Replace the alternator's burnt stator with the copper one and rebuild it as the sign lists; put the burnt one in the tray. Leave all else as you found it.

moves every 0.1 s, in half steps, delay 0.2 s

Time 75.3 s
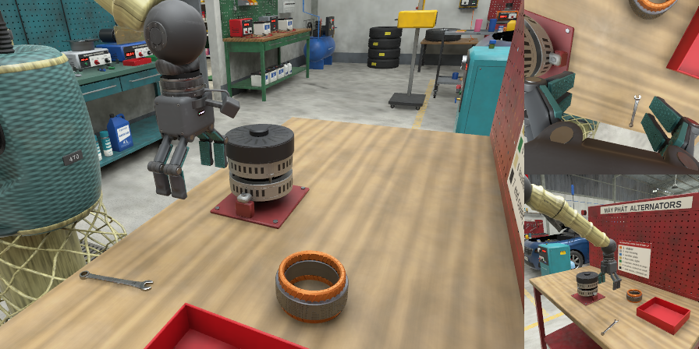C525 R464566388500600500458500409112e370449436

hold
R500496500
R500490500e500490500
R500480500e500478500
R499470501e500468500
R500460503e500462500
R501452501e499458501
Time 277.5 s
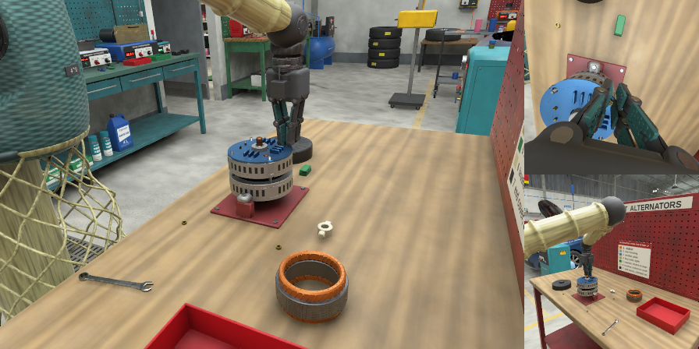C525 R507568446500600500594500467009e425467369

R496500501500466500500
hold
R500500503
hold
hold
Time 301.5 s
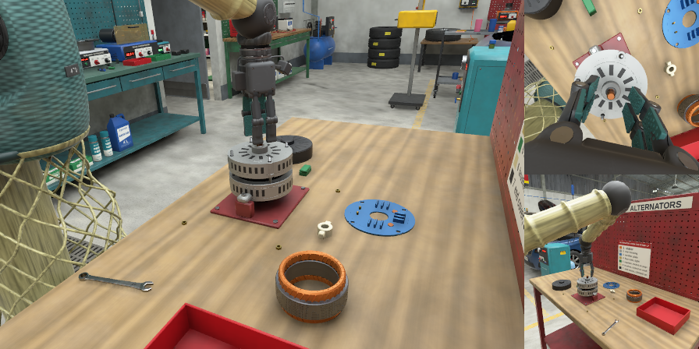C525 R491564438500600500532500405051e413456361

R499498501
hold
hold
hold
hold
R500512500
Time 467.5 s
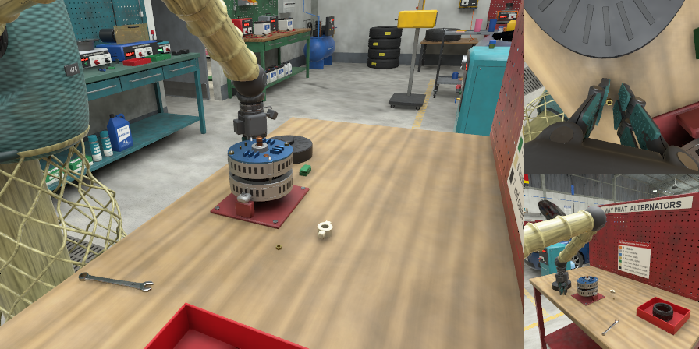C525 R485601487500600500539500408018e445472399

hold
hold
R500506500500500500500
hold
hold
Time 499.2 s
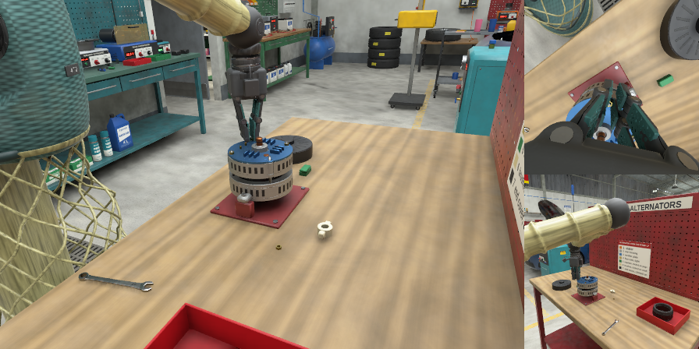C525 R485568457499600500599500517009e422467364

R508502491500608500500e500484508
R506502491500602500500e499480510
R504502493499570501500e500486508
R499502496499530501500
hold
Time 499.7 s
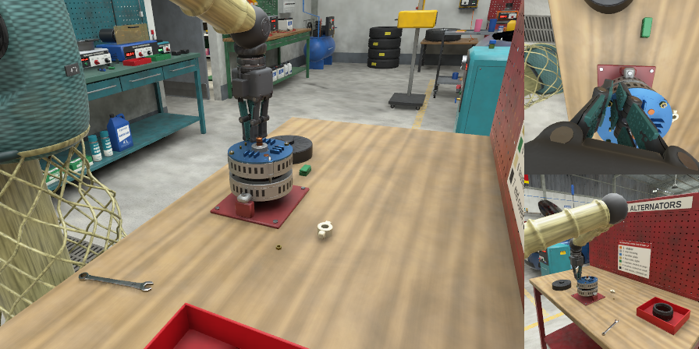C525 R488568456500600501569501428009e422463367

hold
R493502502500460500508
R490502504499418501500e501514493
R487502504499400501500e501522490
R490504504500394500500e500524489
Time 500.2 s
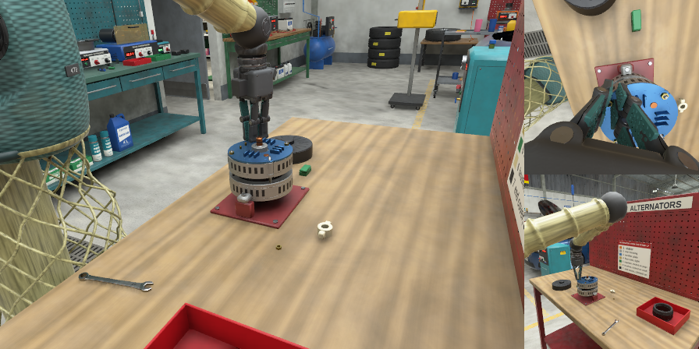C525 R487568456500600501574501433015e422463367

R490504504500394500500e498520487
R487504504501394501500e498522487
R489504500500394503500e497518489
R490504496500394500500e494518486
R490504496501396501500e493520485
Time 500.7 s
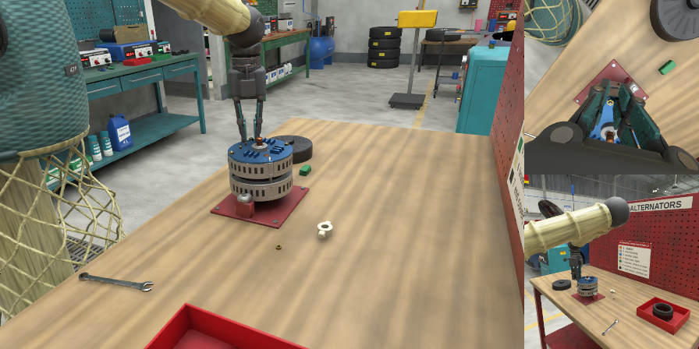C525 R484568456500600499597500525017e421468364

R491502494500398503500e494520486
R494502492500412503500e494514489
R499502496501450501500e496506493
R499504501500496500489
R502504507500548500500e504498504
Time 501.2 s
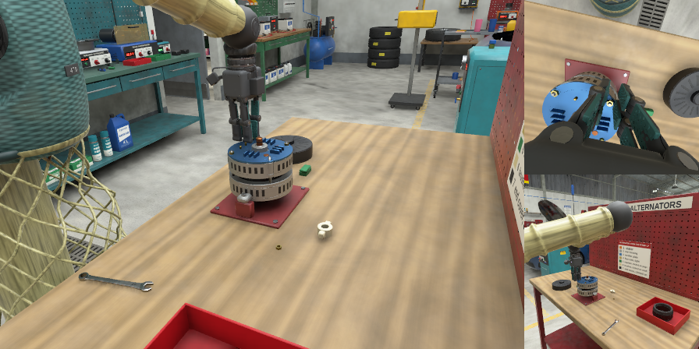C525 R482568455500600499547501588017e420471361

R504502510500586500500
R509502506500602500500e507488513
R510502504500606500500e507490513
R511502503500606500500e506488511
R511502500500606500504e506482514
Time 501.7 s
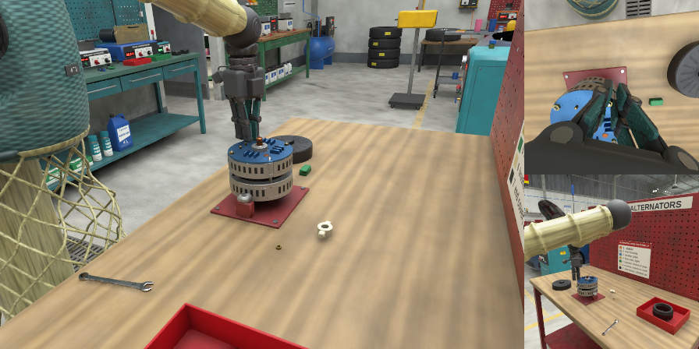C525 R483568456500600499581500559009e421469363

R510502498500608500500e504482513
R510502496500610500500e503482511
R510502493500608500500e500484508
R508502491500606500500e500480511
R504502493500584500500e500484508
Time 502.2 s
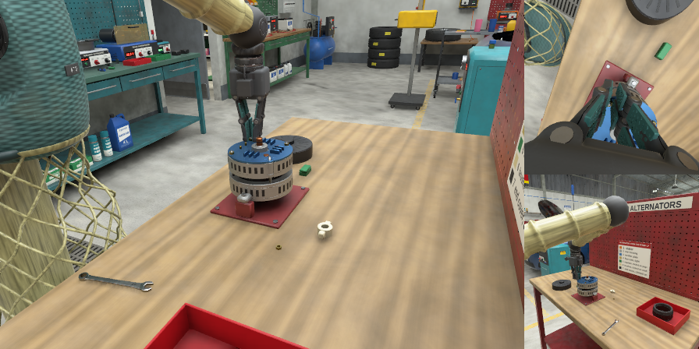C525 R487568457500600501594501465009e422465366

R500502494499544501500e500494503
R496502499499494501510
R492504503499444501508
R490504504500412500500e501518493
R492504506500396500500e501524490
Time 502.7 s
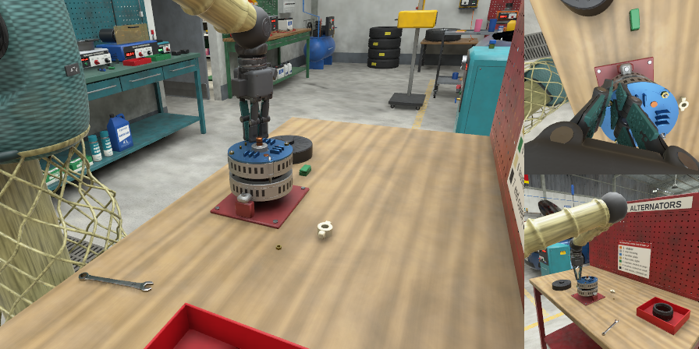C525 R488568455500600501563501423011e422462367

R490504504500392500500e500524489
R487504504500394503500e500522489
R489504503500394503500e498522487
R490504499501394501500e494520486
R490504496501396501500e493518485
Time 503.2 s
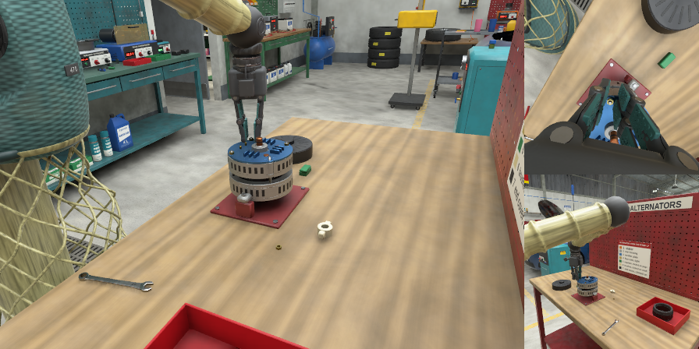C525 R485568456499600499599501513017e422468364

R489504495501398501500e493518485
R491504494501398501500e493520485
R496504496501426501500e496516490
R500504497500466500490
R501504501500518500500
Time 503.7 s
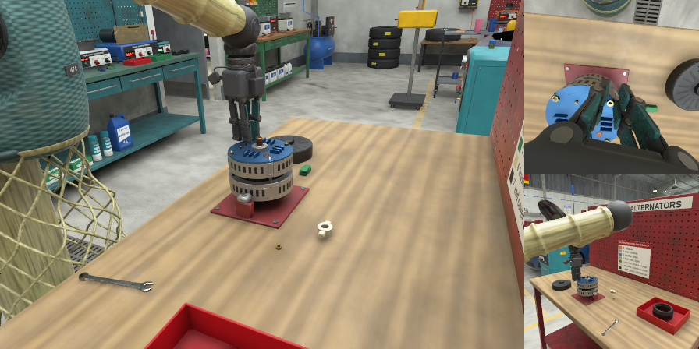C525 R482568455500600499554500584017e420471361

R504504507500566500500e506494508
R507504507500594500500e509490514
R509504506500604500500e509488514
R510504504500608500500e507488513
R510504501500606500500e506488511
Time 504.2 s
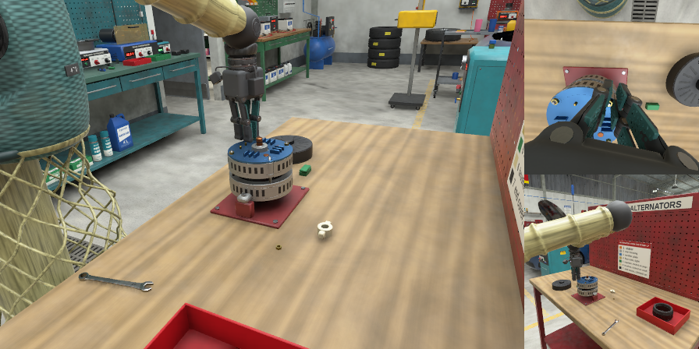C525 R483568456500600499579501561009e421469363

R511504500500608500500e504484513
R511504497500610500500e503482511
R510504496500610500500e502484510
R508504491500608500500e500482508
R507504490500602500500e499482507
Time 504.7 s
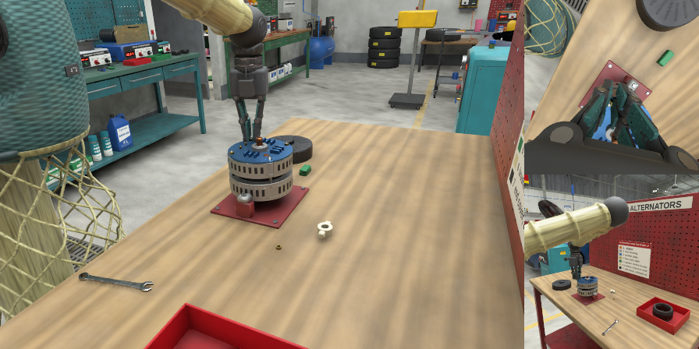C525 R487568457499600500595501467009e422465366

R504504493500570500500e500488506
R499504496500532500500e500496503
hold
hold
R493504502499460501507e501512496
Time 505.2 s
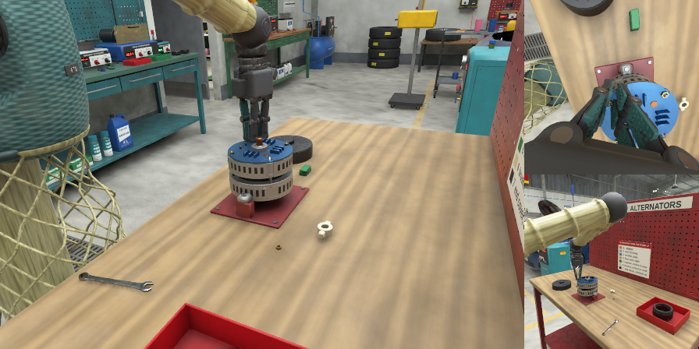C525 R488568455500600501559501420009e422462367

R490504504499418501500
R489504506500398500500e501518493
R490504507500392500500e500522489
R490504504501394501500e498524487
R489504503500394503500e498522487
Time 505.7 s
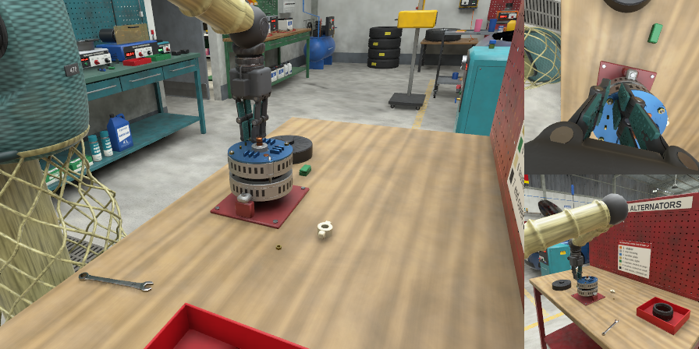C525 R486568456500600500594500466017e422466365

R489504500501396501500e496520487
R490504499501396501500e494518486
R489504495501396501500e493518485
R490504493500398503500e493518485
R496504493500410503500e493516485
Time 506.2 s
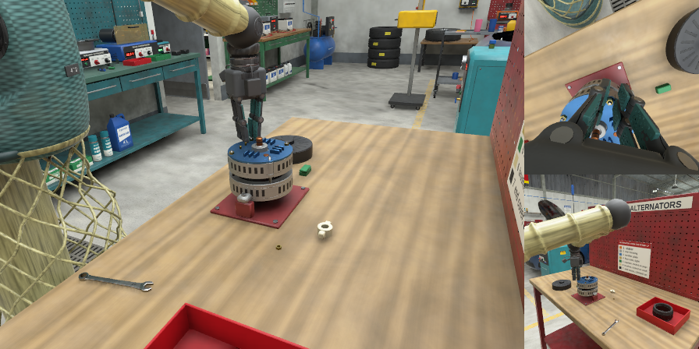C525 R483568456500600499581500559017e421470362

R497504497501450501500
R499504501501496501491
R503504506500548500500e504496507
R506504508500586500500
R507504507500602500500e507488513
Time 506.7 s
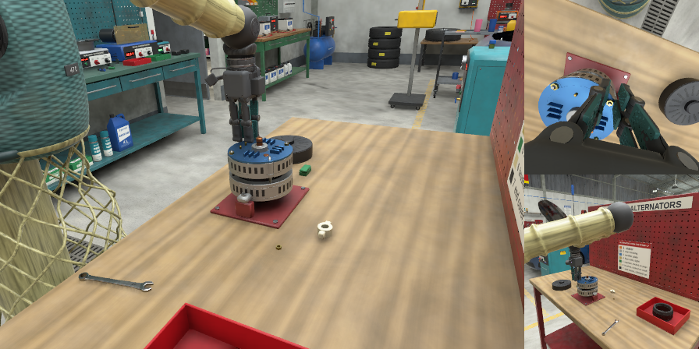C525 R482568455500600500548500588013e420471361

R509504506500606500500e507490510
R511504503500606500500e507488513
R511504500500606500500e506484514
R510504498500608500500e503484511
R510504496500612500500e503484511
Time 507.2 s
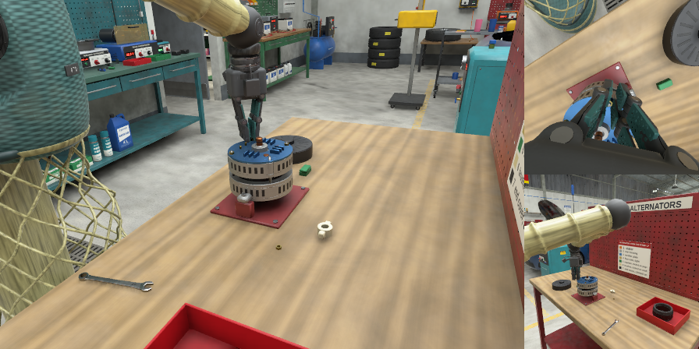C525 R485568457500600500597500524009e422468364

R510504493500610500500e502482510
R508504491500606500500e500482508
R504504493500586500500e500484508
R501504496500546500500e500494503
hold
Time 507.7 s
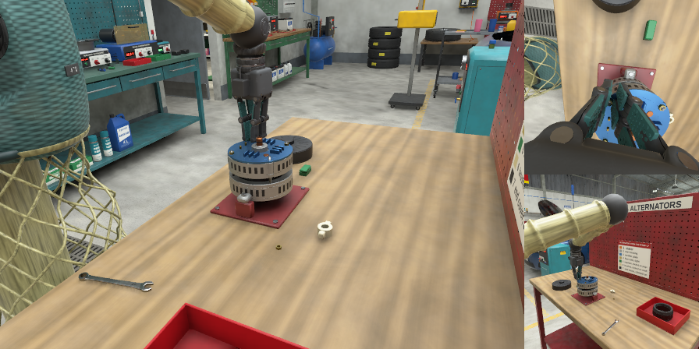C525 R488568456500600500568500427011e422463367

hold
hold
R500500500500500500500
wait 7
R500500500500500500510
R500500500500500500508
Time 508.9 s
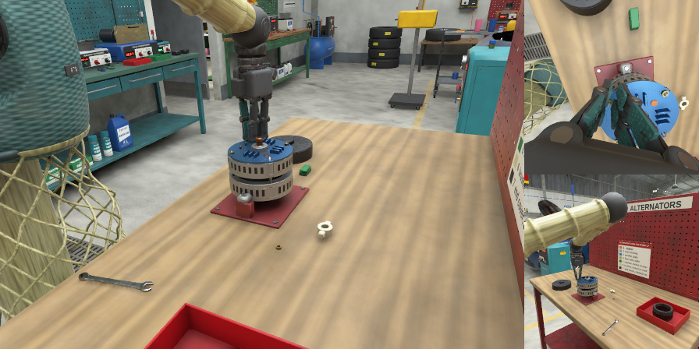C525 R488568455500600500559500420010e422463367

hold
hold
R499498501
R499484501500502500500
R500466500
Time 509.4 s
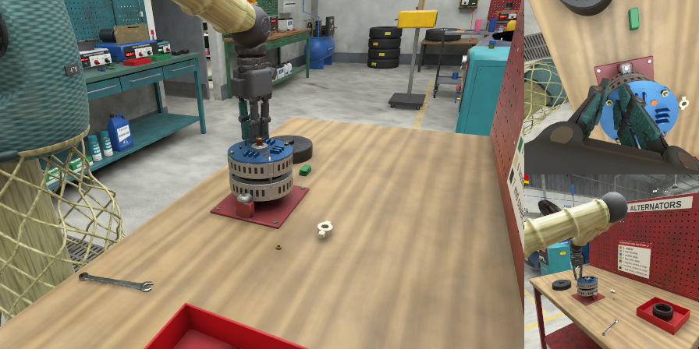C525 R488568455500600500559500420018e422462367

R501454496500498500500
R503454486499494501505e483490486
R508468463499488501500
R512484439500482500500
R515494418500474500500e461520451
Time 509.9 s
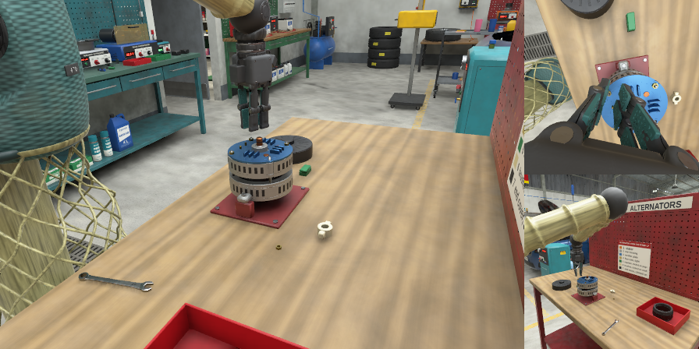C525 R488558453500600500561500421024e417459364

R517498405500470500500
R518502401500468500500
R518504401500466500500e460524455
R518510401499466501500e464530460
R518520403499468501500e468532464
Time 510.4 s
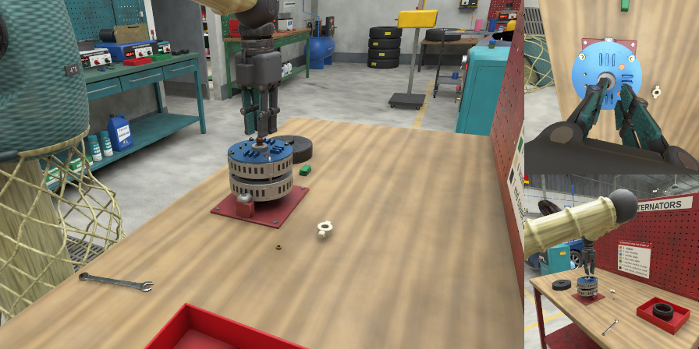C525 R493558429500600501580501440023e406465351

R517536411499472499500e475532471
R515554418499474499500e484536476
R512572436500478500500e494540483
R509584450499484499500e500538489
R506588459499486499500e506536494
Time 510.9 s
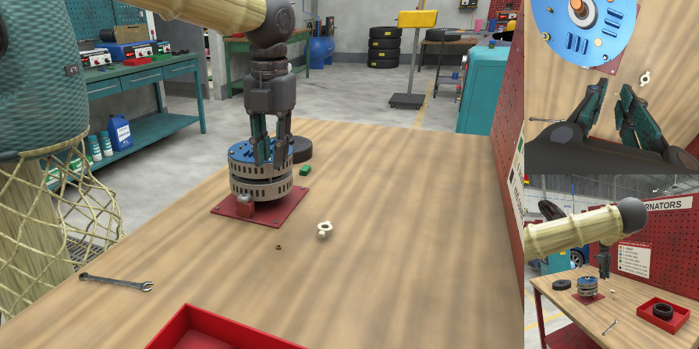C525 R497567404499600501593501464023e401475344

R506582467499488499500e508536497
R505564477499492499500e511532500
R501544490
R500520500
hold
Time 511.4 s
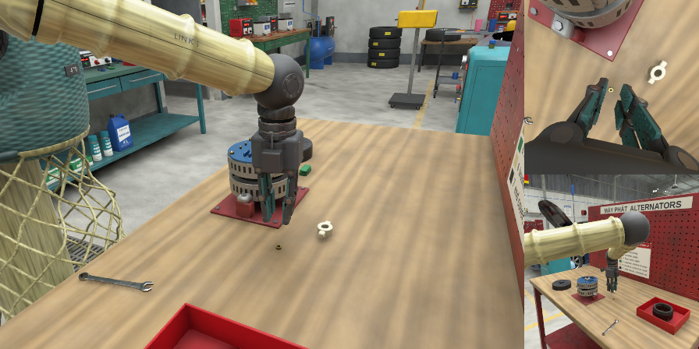C525 R499588395499600500597501474023e403483343

hold
hold
R500500500
hold
hold
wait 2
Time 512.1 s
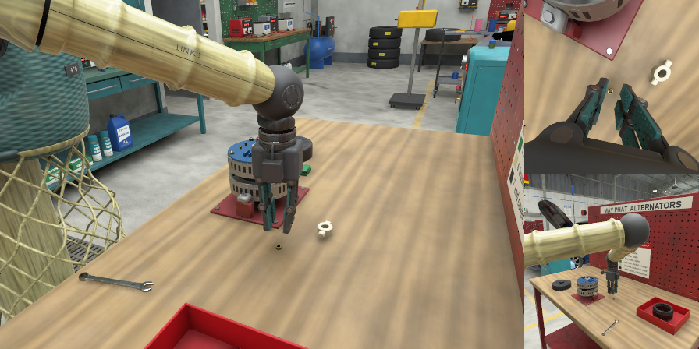C525 R499590395500600500596500474023e403483343

R495512485500500500495
R492528470
R492544470
R494548480e503526497
R497542492e506522500
R500526497e503514500
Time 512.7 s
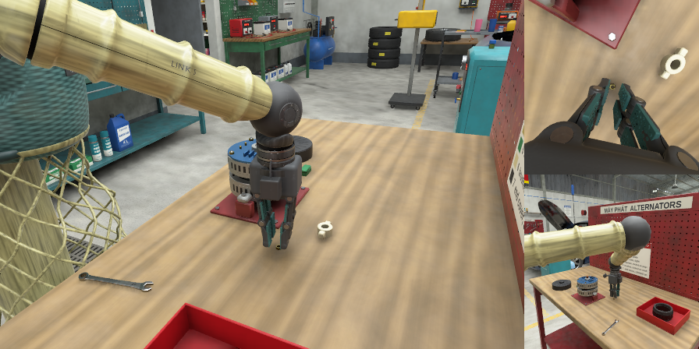C525 R498598389499600500596501474018e402487341

R500512500
hold
hold
R499506501499500501491
R497506500499500501491
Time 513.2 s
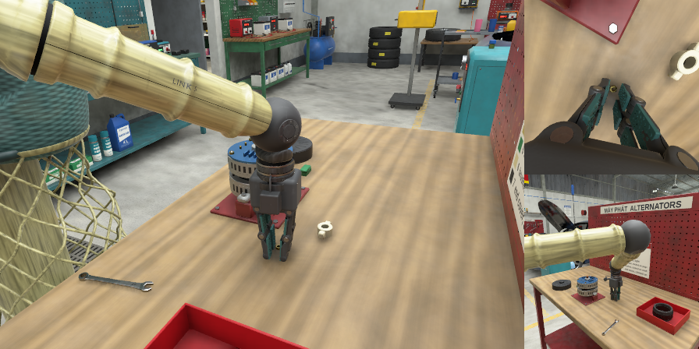C525 R498601389500600500597500474018e402489341

R497506500499500501491
R500504500500500500497
hold
R500504500499500501497
hold
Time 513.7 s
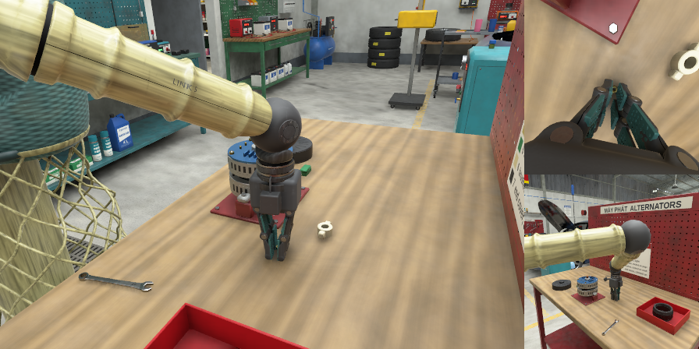C525 R498601389500600501597500474009e402489341

hold
R499484501
R499460504500498500500
R502428513500486500500e487472496
R499408524500470500500e484466496
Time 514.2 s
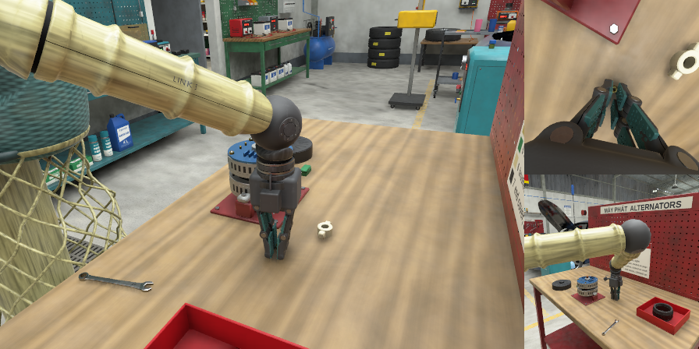C525 R498599389499600500597501474009e402488342

R499400541500452500500e490462502
R501404554499436501500e500464508
R501410562499426501500e509468514
R503414566499420501500e512466517
R501428571500414503500e517472519
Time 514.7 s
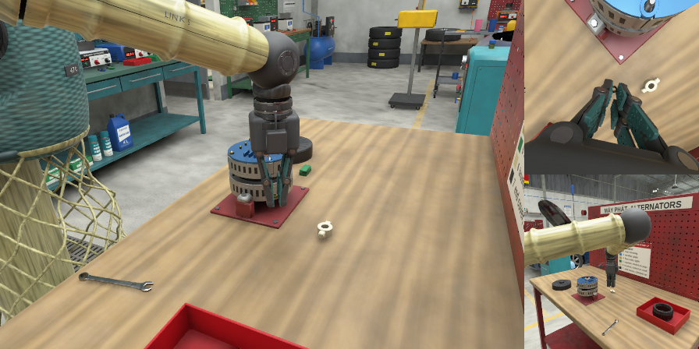C525 R498573400500600500597500522009e400478342

R501444574501410501500e524478524
R501464571500414500500e526488522
R501478562500424500500e527498521
R501496542501446501500
R500508523501470501500
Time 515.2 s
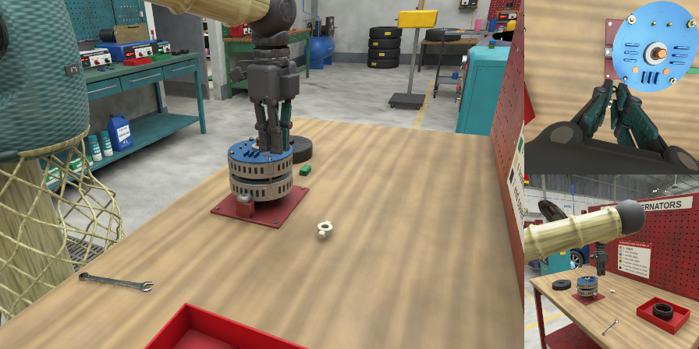C525 R498559419500600499553501585009e406473348

R500508511500488500500
hold
hold
hold
hold
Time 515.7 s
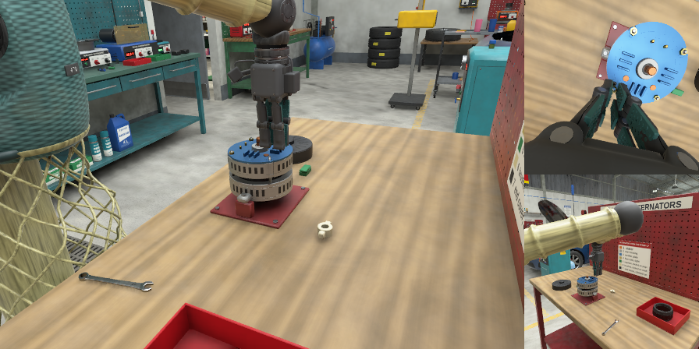C525 R498560422500600499541501591009e408473349

hold
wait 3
R500516503
R500530503503498500500
R500530503
R500520500
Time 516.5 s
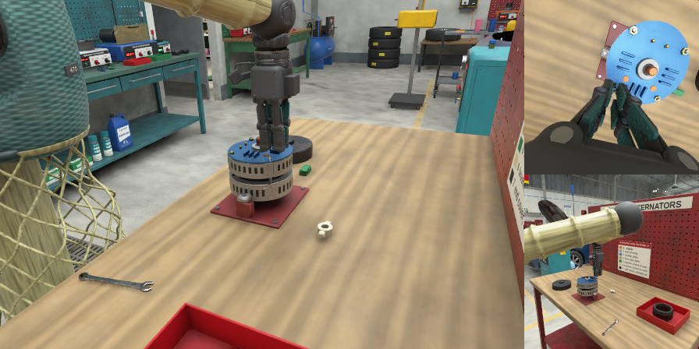C525 R498563422500600500541500591009e408473349

R500514500
R499512501
hold
R499504501
hold
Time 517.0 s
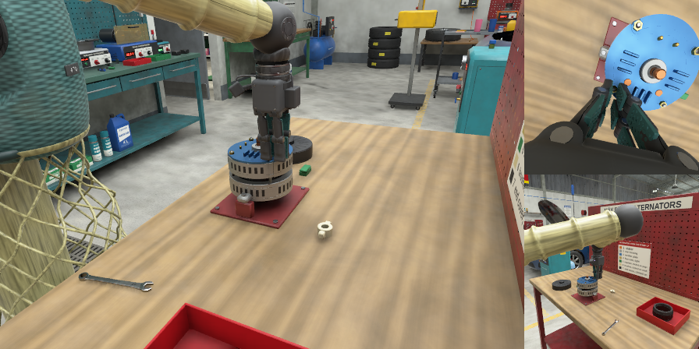C525 R499567422500600501540499592009e409475349

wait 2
R497502497500542500500e497502497
R493502493500584500500
R491502492500602500500e493494496
R490502493500604500500e494494497
R490502496499604499500e494488500
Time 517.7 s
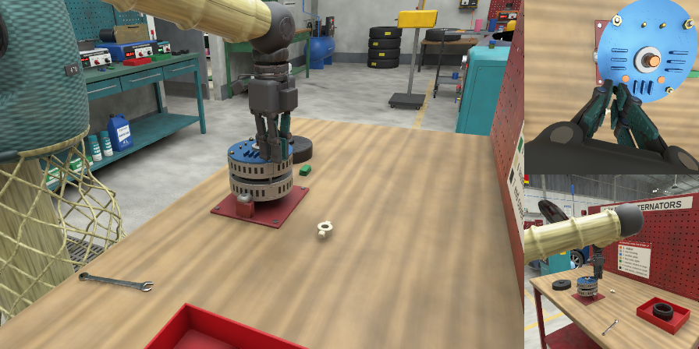C525 R498567421500600501579499561009e408474349

R490502499499602501500e497486503
R490502502499602501500e499484504
R490502502500600500500e499484504
R492502503500600500500e499484504
R493502504500602500500e502484507
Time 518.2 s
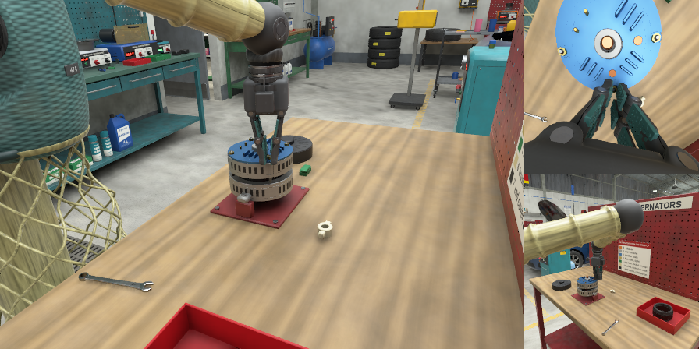C525 R495567420500600500598500481009e407472349

R494502506499596501500e503484508
R496502504500562500500
R499502501500526500500
hold
hold
